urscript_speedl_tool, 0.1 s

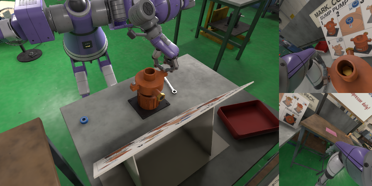R -568 333 357, 0 100 0, 36 0 -93, 96, tips 15 -12 123, 21 106 124, 4 106 125, -13 107 122. L 90 409 520, -1 100 0, -91 -1 42, 2, tips 18 -34 106, 18 -58 108, 7 -43 64, -10 -42 57. Base. Camera 550, -1 71 70, 100 2 0

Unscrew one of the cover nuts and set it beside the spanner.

speedl(in_tool([0.000, 0.000, 0.000, 0.00, 0.00, 0.00]), a=5) # right
rq_move(0) # right
set_thumb([0.000, 0.000, 0.000]) # right
set_index([0.000, 0.000, 0.000]) # right
set_middle([0.000, 0.000, 0.000]) # right
set_ring([0.000, 0.000, 0.000]) # right
speedl(in_tool([-0.001, 0.017, 0.000, -0.04, -0.02, -2.20]), a=5) # left
rq_move(255) # left
set_thumb([0.000, 0.000, 0.000]) # left
set_index([0.000, 0.000, 0.000]) # left
set_middle([0.000, -0.010, -0.006]) # left
set_ring([0.000, -0.010, -0.005]) # left
set_base([0.000, 0.000, 0.00])
